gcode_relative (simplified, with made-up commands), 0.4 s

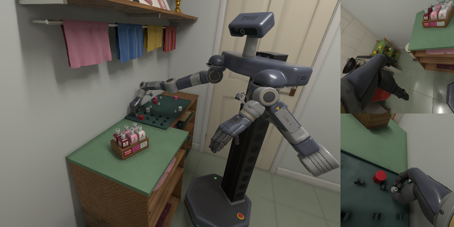R 573 -512 33, 0 0 -100, 82 57 0, 18, tips 15 31 124, 24 63 125, 6 64 125, -10 40 66, -22 39 59. L 293 293 264, 0 0 -100, -100 0 0, 96, tips 15 12 123, 21 -106 124, 4 -106 125, -13 -107 122, -28 -104 102. Base. Camera 677 765 678, -26 -85 -45, -96 28 4

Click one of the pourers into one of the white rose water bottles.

T1 G91 G1 X0.0 Y0.0 Z0.0 A0.0 B0.0 C0.0 S3.4
T1 M100 (thumb) 0.2 5.4 0.1
T1 M100 (index) 0.2 -8.5 0.2
T1 M100 (middle) 0.0 -7.4 -0.1
